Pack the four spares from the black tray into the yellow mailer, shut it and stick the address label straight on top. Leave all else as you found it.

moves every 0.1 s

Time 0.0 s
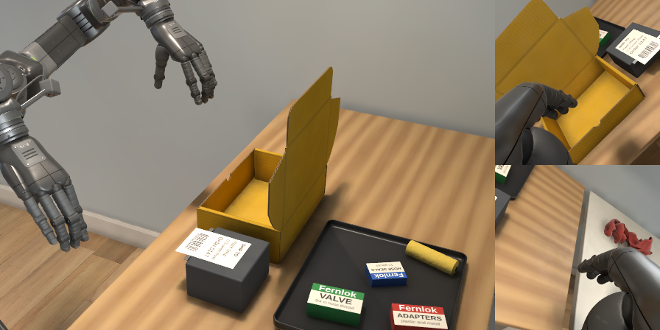C531 R431638437500600500579500438096t515488623i521606624m504606625r487607622l472604602e365589386 L469625532500600500421500562096t515512623i521394624m504394625r487393622l472396602e406611602

R499499499 L499499499
R499495500 L498495500e496493501
R498487500e499491503 L498487500e492481502
R497478501500500499500e497485504 L498478501500500499500e492472503
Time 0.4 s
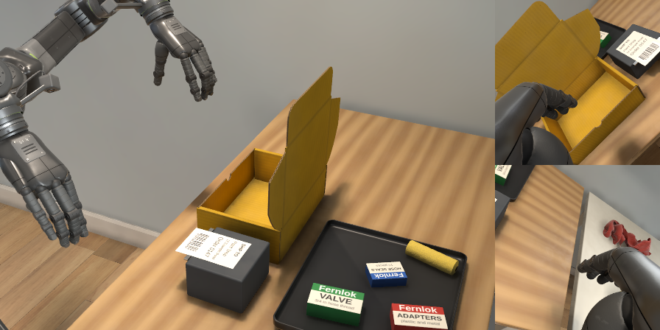C531 R431635437500600500579500438096t515488623i521606624m504606625r487607622l472604602e365587387 L469622533500600500421500562096t515512623i521394624m504394625r487393622l472396602e405608602

R497473500e496481504 L498473500e494468503
R499475499e496480505 L499474499e497469503
R500483498e498483504 L500482498e497472503
R501493498e500491502 L501492498e497480502
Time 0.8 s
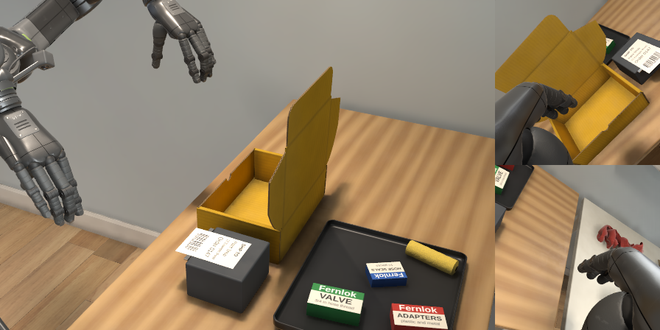C531 R430626437500600500579500438096t515488623i521606624m504606625r487607622l472604602e363580388 L469613533500600500421501562096t515512623i521394624m504394625r487393622l472396602e403596603

R501499498 Le498490501
hold
L500498498500500500500
R499498499500500500500
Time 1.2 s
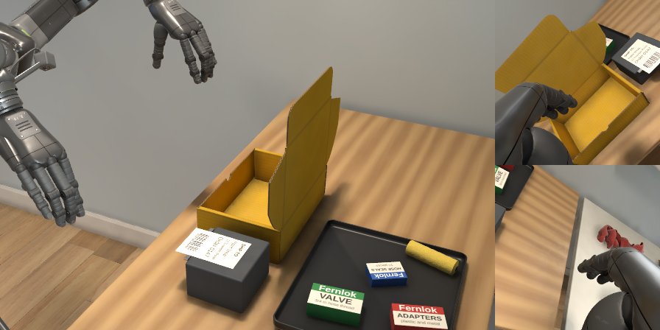C531 R431626437500600500579500438096t515488623i521606624m504606625r487607622l472604602e363579388 L469614532500600500421500562096t515512623i521394624m504394625r487393622l472396602e403593603

R499498500 L499498499
R499499500
R499500501502500500500
R498502504505501501500
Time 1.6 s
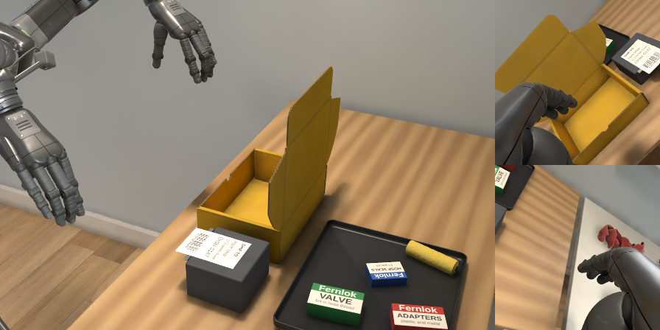C531 R431626437500600501579501438096t515488623i521606624m504606625r487607622l472604602e363579388 L469614532500600500421500562096t515512623i521394624m504394625r487393622l472396602e403593603

R497504508509502501500
R496506512514502501500e499507495
R495507516519503502500e496507492
R494507520523504503500e497508493
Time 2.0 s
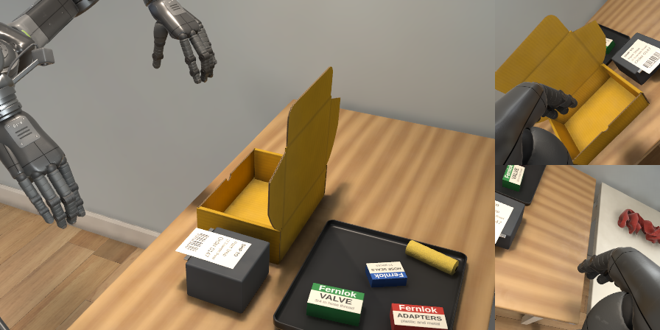C531 R429629444498598522576516437096t515488623i521606624m504606625r487607622l472604602e363582386 L469614532500600500421500562096t515512623i521394624m504394625r487393622l472396602e403593603

R493504525527506504500e498514491
R491501529532508505500e496517488
R490497531536511507500e495518487
R490491532540513509500e494522486
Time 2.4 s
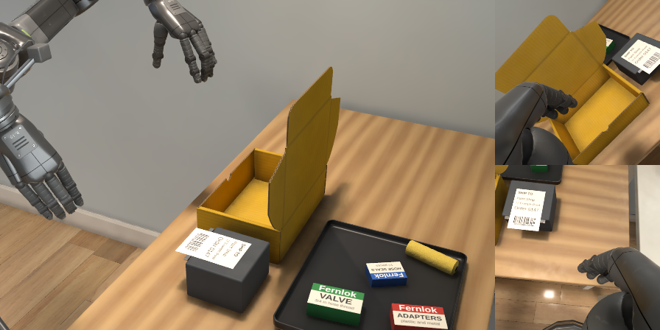C531 R426629457496579562566549443096t515488623i521606624m504606625r487607622l472604602e361588381 L469614532500600500421500562096t515512623i521394624m504394625r487393622l472396602e403593603

R490484532544515511500e492524485
R492474529547517514500e490526484
R494465524550519517500e488527484
R497457516553521521500e487528485
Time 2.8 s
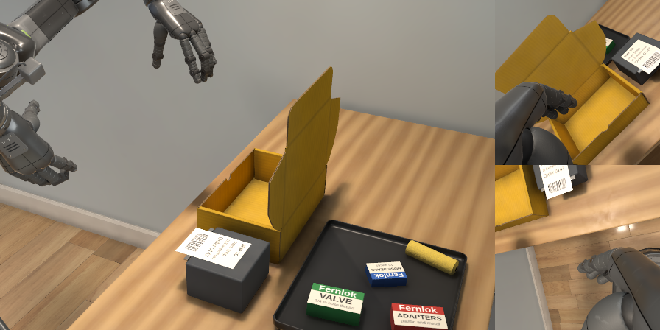C531 R423616469505526596541588474096t515488623i521606624m504606625r487607622l472604602e357598375 L469614532500600500421500562096t515512623i521394624m504394625r487393622l472396602e403593603

R501450506555523525500e484530484
R506446493558523529500e483533485
R512444477560523533500e481534486
R517446461562523536500e477534486
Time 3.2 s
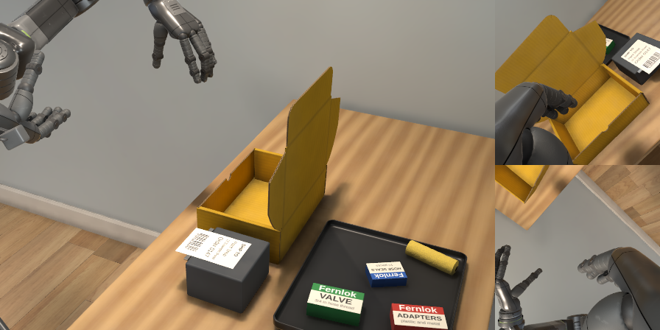C531 R428593465539461583503591541096t515488623i521606624m504606625r487607622l472604602e350609369 L469614532500600500421500562096t515512623i521394624m504394625r487393622l472396602e403593603

R520453445563522539500e475533488
R523465431565520541500e473534489
R523478420566518541500e472533491
R522493413566517541500e471531492
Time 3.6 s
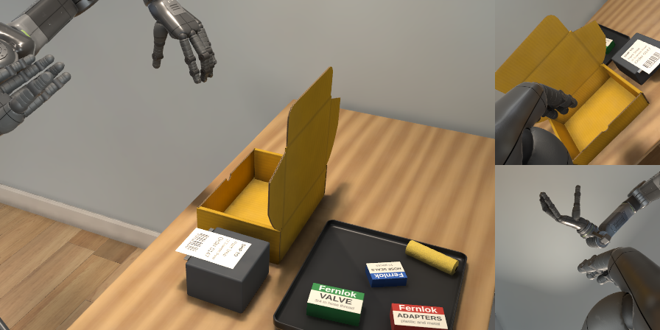C531 R439580436583449522488522597096t515488623i521606624m504606625r487607622l472604602e340621364 L469614532500600500421500562096t515512623i521394624m504394625r487393622l472396602e403593603

R516504417562514538500e472525494
R509511427557511534500
R502512443548509529500
R497510460538507525500e481498495
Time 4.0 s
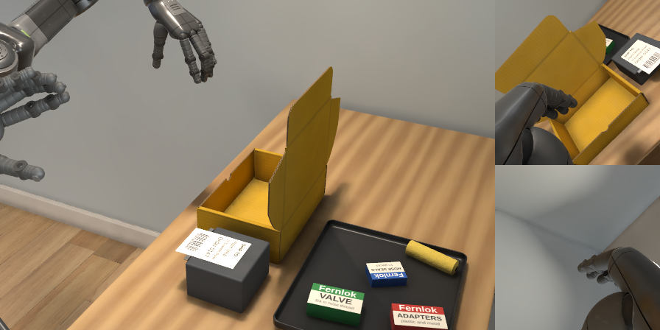C531 R444586408599492485509451587096t515488623i521606624m504606625r487607622l472604602e329628362 L469614532500600500421500562096t515512623i521394624m504394625r487393622l472396602e403593603

R494506475530505521500
R491507485526502521500e487491496
R488509491523501521500e486487495
R486512493521501522500e486486495
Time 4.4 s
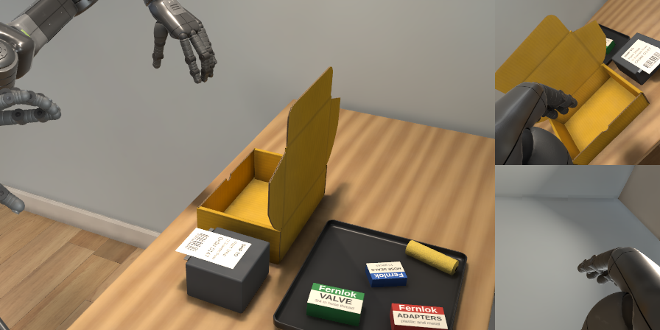C531 R440590402596525485529430566096t515488623i521606624m504606625r487607622l472604602e324624360 L469614532500600500421500562096t515512623i521394624m504394625r487393622l472396602e403593603

R483518491521502525500e485488496
R479525481523506528500e479490496
R472533468524511531500e473492497
R467538456524516531500e469496498
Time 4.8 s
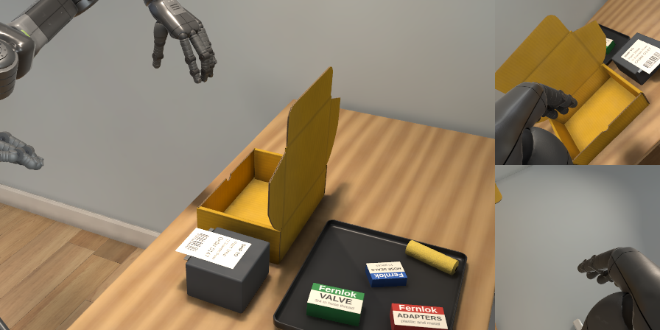C531 R431603394577563489562432539096t515488623i521606624m504606625r487607622l472604602e316620358 L469614532500600500421500562096t515512623i521394624m504394625r487393622l472396602e403593603

R463537452523519529500e469499499 L499499499
R460536453521521527500e470500500
R457533457519521525500e472499501
R457528464517520523500e475499502
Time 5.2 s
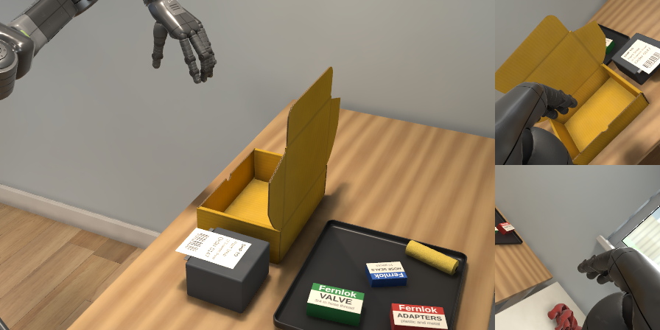C531 R414618376547588494588453502096t515488623i521606624m504606625r487607622l472604602e304620358 L469614532500600500421500562096t515512623i521394624m504394625r487393622l472396602e403593603

R456525469516519521500e478499503
R458521475514517519500e479498503
R459519479512516517500e480498503
R463514484510514515500e484497503
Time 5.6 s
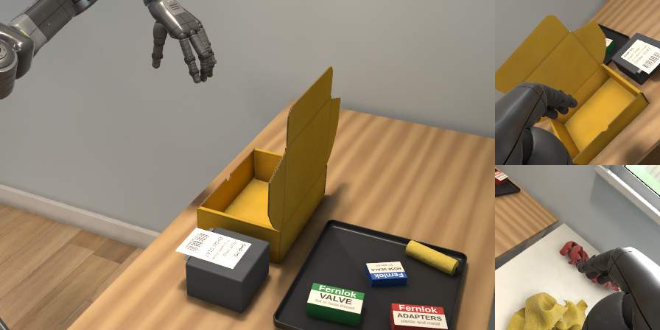C531 R397626367523597503594478473096t515488623i521606624m504606625r487607622l472604602e294620359 L469614532500600500421500562096t515512623i521394624m504394625r487393622l472396602e403593603

R467511488509512513500e486498503
R472509490508510511500e489498503
R477507492506509509500
R481505494504507508500
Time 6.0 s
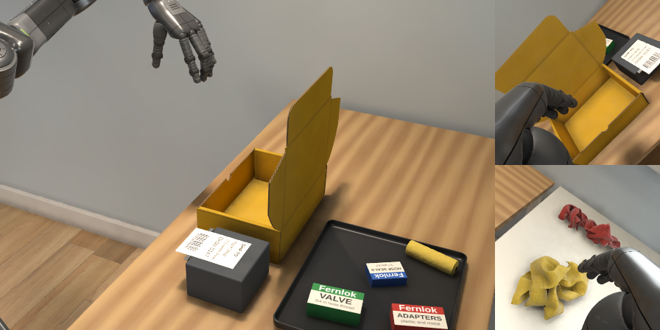C531 R386630364510599510591495459096t515488623i521606624m504606625r487607622l472604602e289619360 L469613532500600500421500562096t515512623i521394624m504394625r487393622l472396602e403593603

R486503497503505506500
R492502498
R497501499501501501500
R499500499
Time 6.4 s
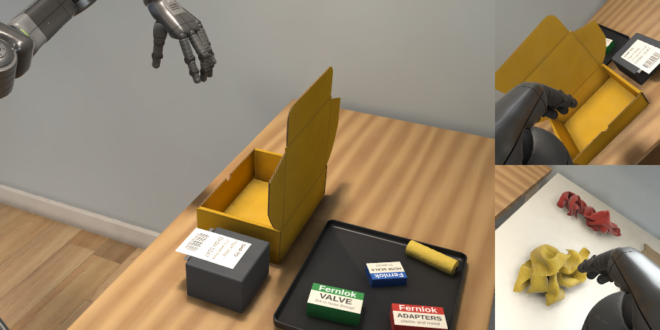C531 R382631363506599512590500456096t515488623i521606624m504606625r487607622l472604602e287618361 L469614532500600500421500562096t515512623i521394624m504394625r487393622l472396602e403593603

hold
hold
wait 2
B503503504
B510510511
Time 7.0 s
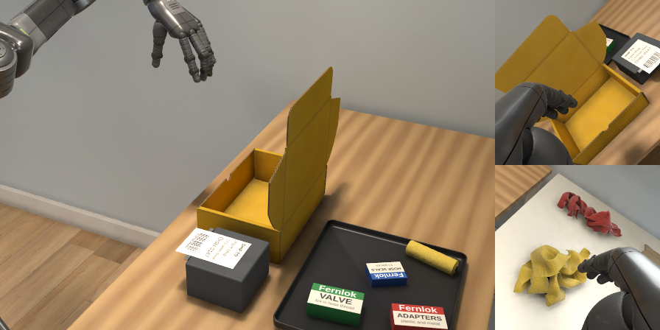C531 R384631364506599512590500457096t515488623i521606624m504606625r487607622l472604602e288618361 L469613533500600500421500561096t515512623i521394624m504394625r487393622l472396602e403593603

B518518519
B526527527
B533534535
B539540541
